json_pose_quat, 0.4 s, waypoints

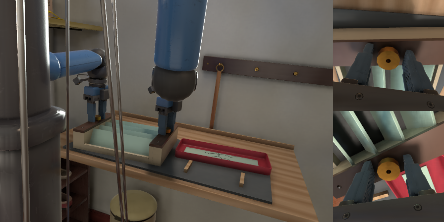R 445 -149 94, 0 0 -100, 93 -36 0, 46. L 466 131 94, 0 0 -100, 96 -27 0, 47. Base. Camera -401 -285 390, 95 16 -26, 19 -98 9
{"right": {"position": [0.445, -0.149, 0.094], "rotation": [0.001, 0.824, 0.567, -0.001], "gripper": 0.046}, "left": {"position": [0.466, 0.131, 0.094], "rotation": [0.000, 0.798, 0.603, -0.001], "gripper": 0.047}, "base": [0.000, 0.000, 0.000]}

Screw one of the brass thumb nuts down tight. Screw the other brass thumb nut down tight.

{"right": {"position": [0.445, -0.149, 0.106], "rotation": [0.000, 0.824, 0.566, 0.000], "gripper": 0.086}, "left": {"position": [0.467, 0.131, 0.106], "rotation": [0.000, 0.799, 0.601, -0.001], "gripper": 0.087}}
